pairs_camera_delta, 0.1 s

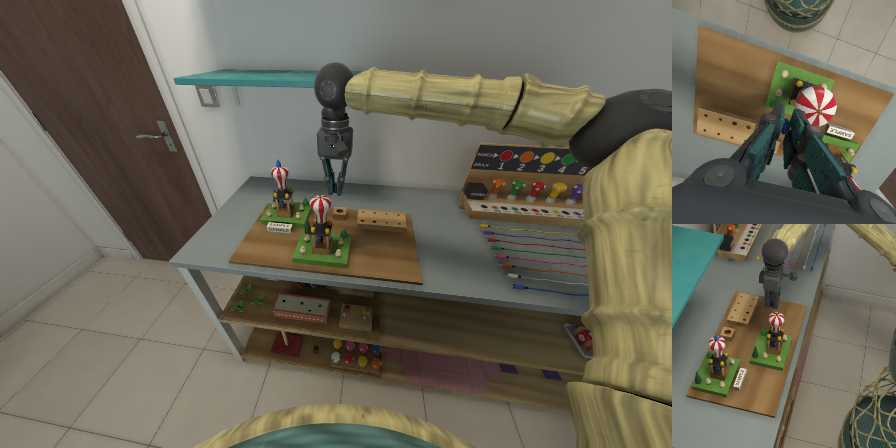R -1 -105 623, 1 78 62, -99 -8 11, 11. Camera 555, 0 -78 -62

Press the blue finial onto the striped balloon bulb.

position x=-31 y=-5 z=-24 rotation rx=-0.1 ry=-0.1 rz=+0.1 grip=-10
